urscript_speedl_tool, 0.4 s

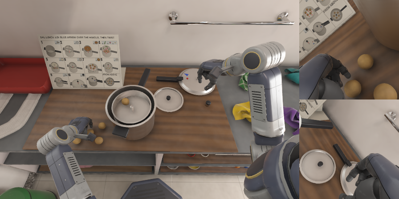R 216 439 389, 0 100 0, -40 0 92, 14, tips 15 26 125, 15 67 125, 7 44 74, -10 40 66, -21 39 60. L -290 660 278, 0 100 2, -1 2 -100, 29, tips 15 -17 125, 15 -77 125, 6 -43 74, -10 -40 66, -21 -39 59. Base. Head -9 54. Camera 694, 0 82 58, 100 0 0

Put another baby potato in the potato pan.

speedl(in_tool([0.000, 0.000, 0.000, 0.00, 0.00, 0.00]), a=5) # right
rq_move(217) # right
set_thumb([0.000, 0.000, 0.000]) # right
set_index([0.000, 0.000, 0.000]) # right
set_middle([0.000, 0.000, 0.000]) # right
set_ring([0.000, 0.000, 0.000]) # right
set_little([0.000, 0.000, 0.000]) # right
speedl(in_tool([0.000, 0.000, 0.000, 0.00, 0.00, 0.00]), a=5) # left
rq_move(211) # left
set_thumb([0.000, -0.017, 0.000]) # left
set_index([0.000, 0.013, 0.000]) # left
set_middle([0.000, 0.000, 0.000]) # left
set_ring([0.000, 0.000, 0.000]) # left
set_little([0.000, 0.000, 0.000]) # left
set_base([0.000, 0.000, 0.000])
set_head([0.00, 0.00])
